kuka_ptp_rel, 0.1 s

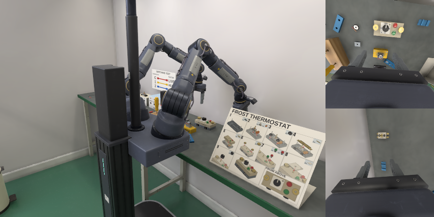R joints -34 60 -60 92 54 34 45, 588 -240 142, 34 -3 -94, -94 -2 -34, 58. L joints -13 45 9 86 -29 60 38, 510 69 198, 0 0 -100, 1 -100 0, 77. Torso joints 582. Base. Camera -572 -877 612, 60 73 -31, 77 -64 0

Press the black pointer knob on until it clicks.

END
